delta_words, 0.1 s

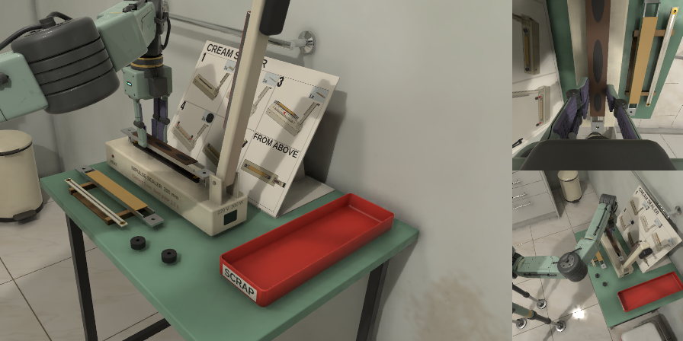R -205 368 887, 0 100 0, -72 0 -69, 27. Base. Camera 477, 2 44 90, 100 -5 0

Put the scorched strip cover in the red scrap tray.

R left 2 up 11 near 2 tipaway 0 close 26 B500500500
